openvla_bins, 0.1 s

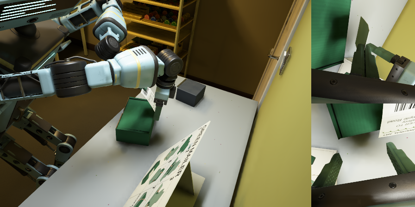R 10 24 869, -17 76 62, 14 -61 78, 80. L -49 -63 908, 62 68 39, 77 -41 -49, 0. Base. Camera 705, 7 -79 -62

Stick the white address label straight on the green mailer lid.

128 128 128 128 128 128 186 122 133 121 128 127 127 0 128 128 128
